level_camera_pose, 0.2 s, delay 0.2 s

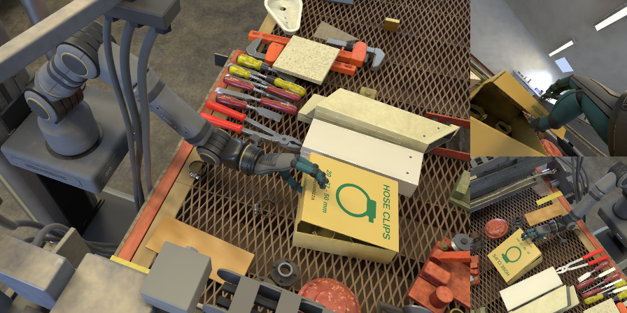R 153 721 461, 75 53 -41, 47 -85 -25, 57, tips 13 4 104, 18 73 106, 3 74 105. Camera 846, 0 80 59, 100 0 0
R538680365575553459547415475057t500500500i500500500m500500500

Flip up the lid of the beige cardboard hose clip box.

R550656363577550460545413477055t500502500
